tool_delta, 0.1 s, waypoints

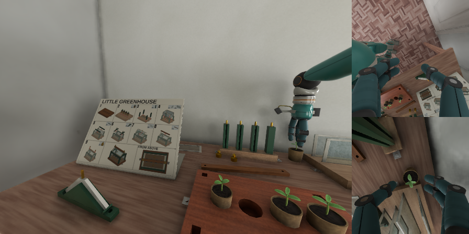R 494 160 459, -1 100 0, 55 0 83, 58, tips 0 -38 146, 12 37 147, -12 37 146. L -314 -64 5, 0 100 -1, -60 0 80, 45, tips 0 32 146, 12 -31 147, -12 -31 147. Base. Head -22 8. Camera 247, 0 14 99, 100 0 0

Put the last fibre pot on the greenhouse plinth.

R500501532499499498499t500500500i500499500m500499500 L500500500500500501499t500500500i500499500m500500500 B500500500 E501500
